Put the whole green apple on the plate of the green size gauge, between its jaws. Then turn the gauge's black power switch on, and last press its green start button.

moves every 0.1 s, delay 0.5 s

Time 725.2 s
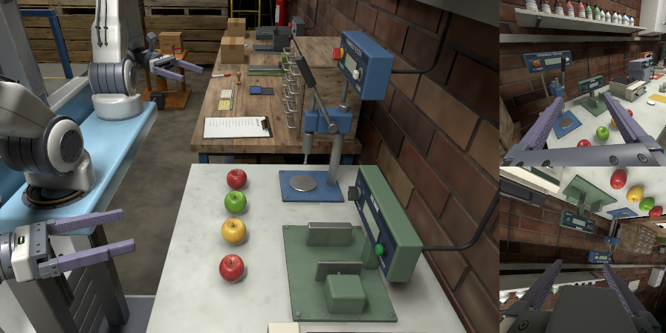C533 R453591348587512548451511587080e399511329 L457580505583507445445502417080e405504522

hold
R502503505498496502500
R506507512494489505500
R511513521489481507500
R514517528485475509500
R515520534482471510500
R515523537480467510500
R514525539478466509500
R513526540477465508500
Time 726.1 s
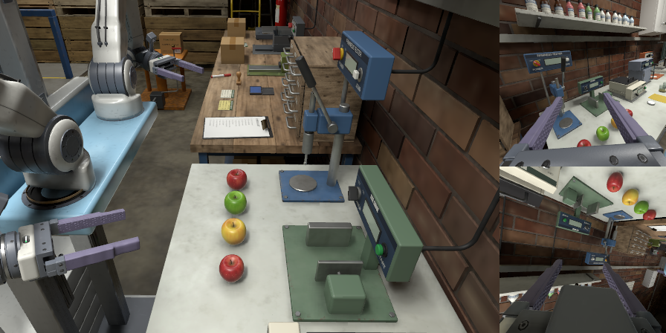C533 R454592351583516553445512583080e401510330 L457580505583507445445502417080e405504522

R512526541476465507500
R511527542476464505500
R511529543476464503500
R511529543476464501500
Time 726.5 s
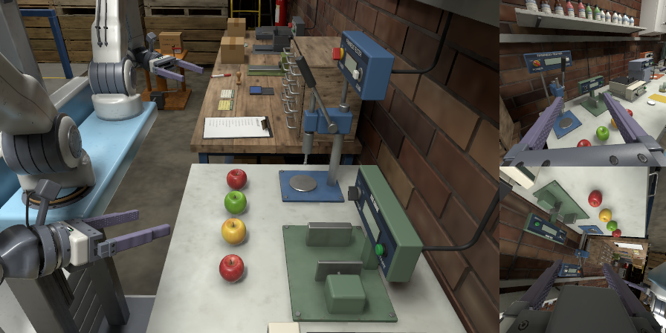C533 R459599362559537572419519556080e415506336 L457580505583507445445502417080e405504522

R511530544475465498500
R511530544475465495500
R512530545476465493500
R513530546476466490500
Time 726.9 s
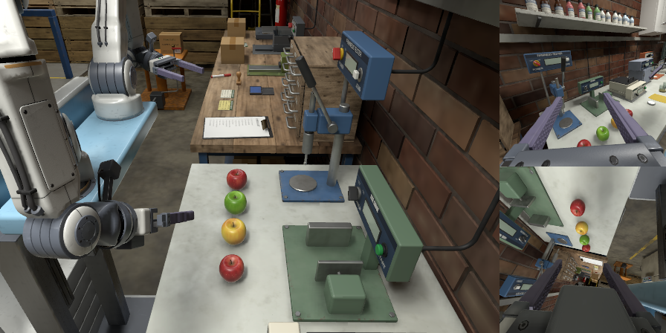C533 R463608376524561575403522513080e430502348 L457580505583507445445502417080e405504522

R514530547476466487500
R515530549477467485500
R516530550478468482500
R517530551480468480500
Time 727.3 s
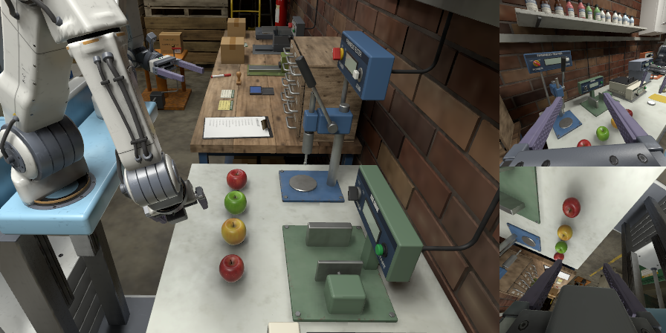C533 R467618390497581559408521467080e441500364 L457580505583507445445502417080e405504522

R518529552481469477500
R519528554483469475500
R520527555484470473500
R520526557486471471500
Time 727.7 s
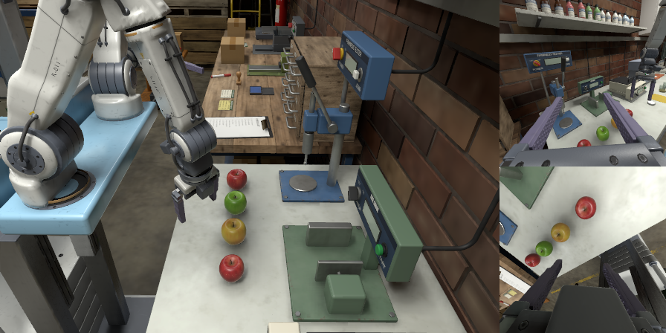C533 R471629406492594532432518429080e447501382 L457580505583507445445502417080e405504522

R519524559489472469500
R518522561492473468500
R516520559494475469500
R513517554496478471500
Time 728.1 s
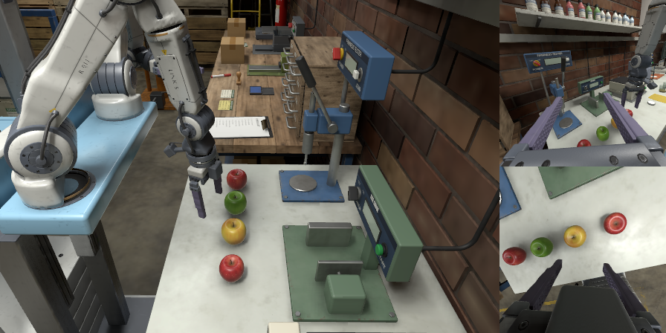C533 R477639423510599511466514407080e451505403 L457580505583507445445502417080e405504522

R510514546498482475500
R508510538500485478500
R505507527501489484500
R503504515
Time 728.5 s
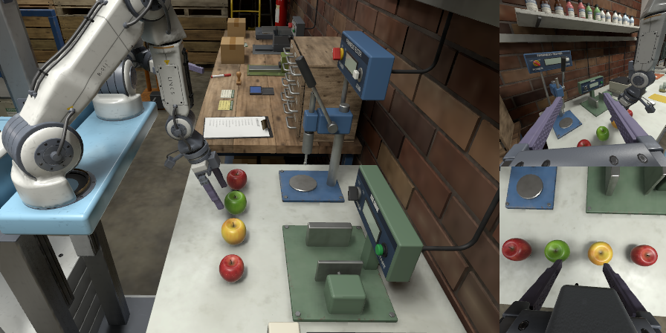C533 R483647442541591506501507400080e449515426 L457580505583507445445502417080e405504522

hold
hold
R500500500
hold
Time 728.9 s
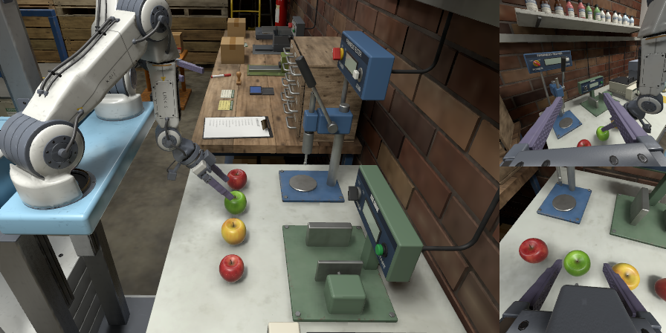C533 R486652457563577515522501402080e445529442 L457580505583507445445502417080e405504522

R501503500
R506516501
R511531502
R515541502
R515543503
R513537502
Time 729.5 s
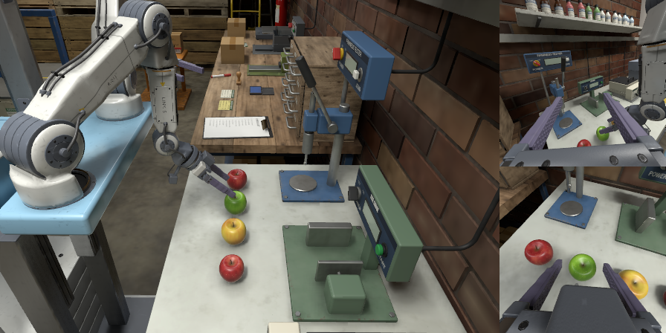C533 R487653459566573518526500403080e444533446 L457580505583507445445502417080e405504522

R510528502
R506517501
hold
hold
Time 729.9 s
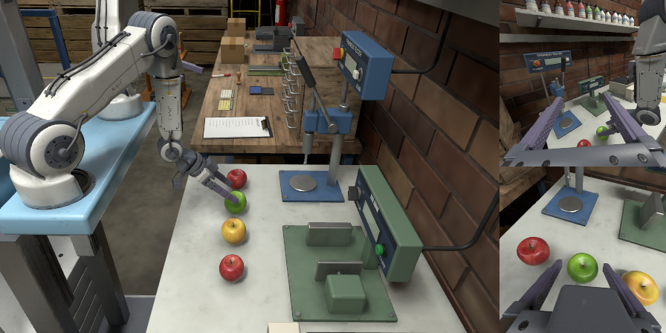C533 R490661460566573518526500403080e447541448 L457580505583507445445502417080e405504522

hold
R500500500500500500495
hold
R500500500500500500495
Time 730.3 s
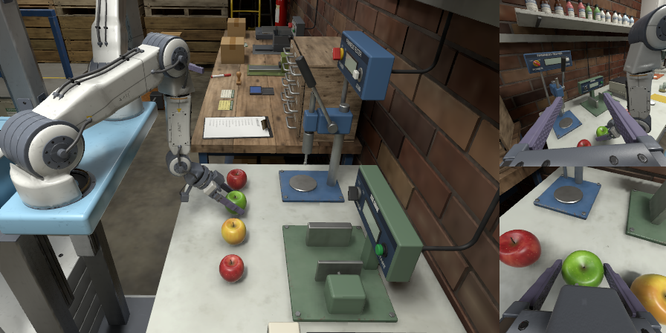C533 R493671461566573518526500403080e452551450 L457580505583507445445502417080e405504522

hold
hold
R502488498500500500505
R507471495
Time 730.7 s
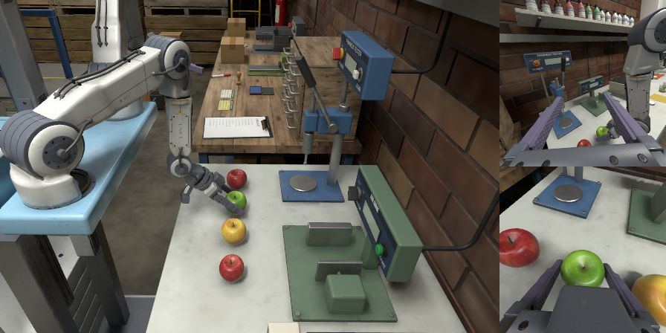C533 R494672461566573518526500403075e452552450 L457580505583507445445502417080e405504522

R513454487
R519446477
R525452464499503500500
R529465451499507500500
R532480442500510500500
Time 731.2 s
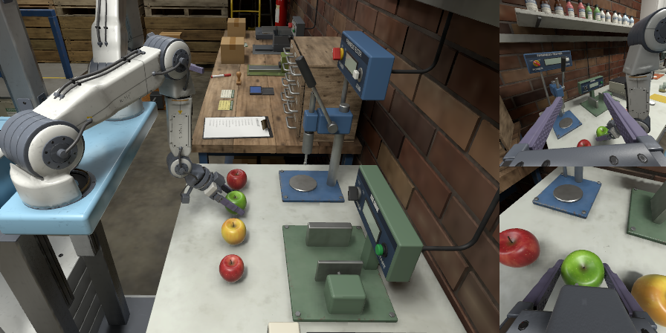C533 R494671461566573518526500403074e452551450 L457580505583507445445502417080e405504522

R532491436500511500500
R533496434500511499500
R532499434500511499500
R534501435500511499500
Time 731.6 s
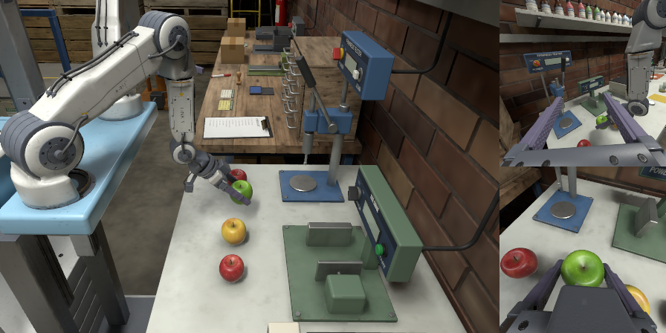C533 R499656454566573517525500403074e455536440 L457580505583507445445502417080e405504522

R537504437500511500500
R542507444500509500500
R546509452
R544511463
